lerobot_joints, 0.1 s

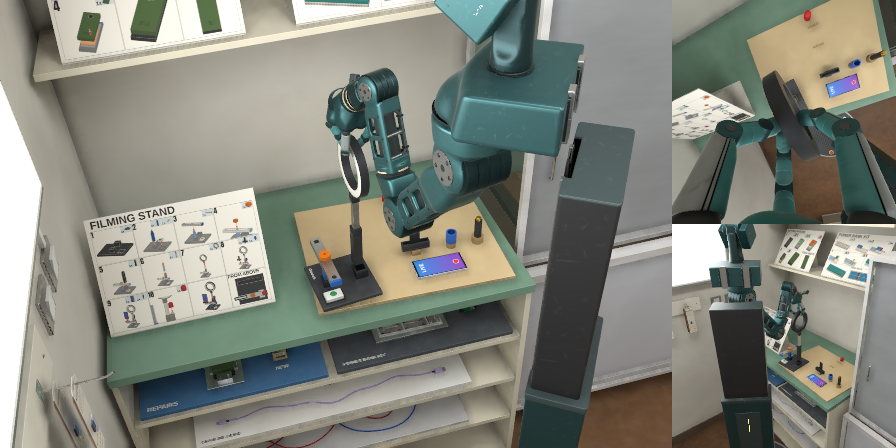R joints 44 33 127 15 -107 162, 431 -305 429, 17 -23 -96, -93 27 -23, 14, tips 0 -10 148, 22 13 153, -9 5 148. Torso joints 830. Base. Camera -135 1002 1375, 33 -70 -64, -93 -37 -7
{"j1.pos": 43.6, "j2.pos": 33.4, "j3.pos": 127.0, "j4.pos": 15.3, "j5.pos": -107.0, "j6.pos": 161.8, "grip.pos": 10, "thumb_x.pos": 0.0, "thumb_y.pos": -10.4, "thumb_z.pos": 148.4, "index_x.pos": 22.4, "index_y.pos": 12.9, "index_z.pos": 153.2, "middle_x.pos": -8.6, "middle_y.pos": 5.0, "middle_z.pos": 147.6, "t1.pos": 829.9, "forward.pos": 0.0, "left.pos": 0.0, "turn_left.pos": 0.0}

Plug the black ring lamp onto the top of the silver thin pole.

{"j1.pos": 43.3, "j2.pos": 33.5, "j3.pos": 127.2, "j4.pos": 14.7, "j5.pos": -107.2, "j6.pos": 161.4, "grip.pos": 0, "thumb_x.pos": 0.0, "thumb_y.pos": -4.6, "thumb_z.pos": 145.1, "index_x.pos": -1.0, "index_y.pos": -1.0, "index_z.pos": 140.7, "middle_x.pos": 0.0, "middle_y.pos": -0.1, "middle_z.pos": 142.5, "t1.pos": 829.9, "forward.pos": -0.1, "left.pos": 0.0, "turn_left.pos": 0.0}
